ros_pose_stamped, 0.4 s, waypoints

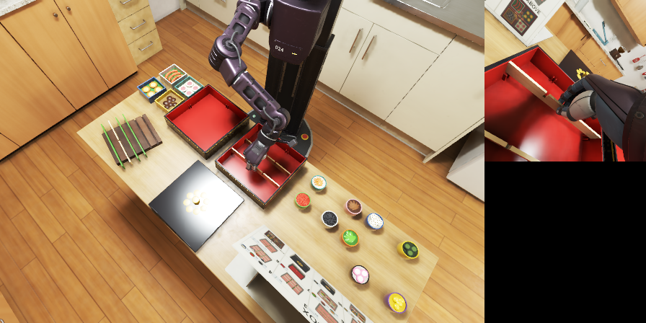R 564 82 60, 2 -4 -100, 96 -29 3, 1, tips 13 33 105, 20 46 105, 5 46 105, -8 35 50, -18 34 45. Base. Camera 953 211 879, -42 -19 -89, -45 89 2
pose: {position: {x: 0.5642, y: 0.0816, z: 0.0597}, orientation: {x: 0.802, y: 0.597, z: -0.005, w: 0.024}}
gripper: {position: 0.0005}
thumb: {thumb_x: 0.0127, thumb_y: 0.0328, thumb_z: 0.1046}
index: {index_x: 0.0196, index_y: 0.0456, index_z: 0.1051}
middle: {middle_x: 0.0053, middle_y: 0.0462, middle_z: 0.1053}
ring: {ring_x: -0.0079, ring_y: 0.0346, ring_z: 0.0499}
little: {little_x: -0.0179, little_y: 0.0337, little_z: 0.0449}
base: {forward: 0.0000, left: 0.0000, turn_left: 0.000}

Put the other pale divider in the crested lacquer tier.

pose: {position: {x: 0.5640, y: 0.0806, z: 0.0521}, orientation: {x: 0.804, y: 0.593, z: -0.011, w: 0.026}}
gripper: {position: 0.0000}
thumb: {thumb_x: 0.0134, thumb_y: 0.0386, thumb_z: 0.1027}
index: {index_x: 0.0190, index_y: 0.0422, index_z: 0.1045}
middle: {middle_x: 0.0054, middle_y: 0.0431, middle_z: 0.1041}
ring: {ring_x: -0.0080, ring_y: 0.0338, ring_z: 0.0505}
little: {little_x: -0.0176, little_y: 0.0332, little_z: 0.0452}
